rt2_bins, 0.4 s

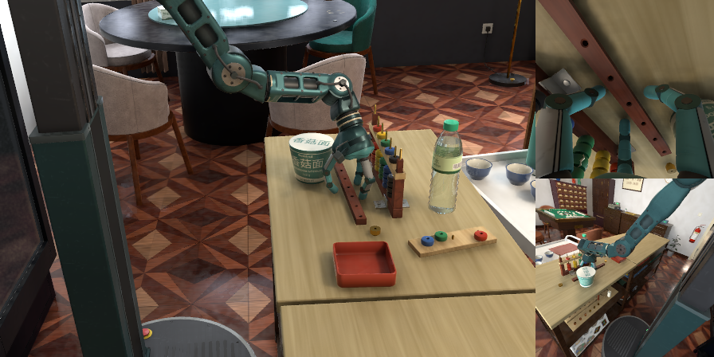R 517 9 815, 0 0 -100, -45 89 0, 64, tips 0 -41 152, 35 20 152, -35 20 152. Base. Camera 222 -1224 1492, 6 89 -46, 100 -9 -4

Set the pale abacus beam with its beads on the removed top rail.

0 132 129 162 128 128 128 144 128 129 128 128 128 128 128 128 128 128 128 128
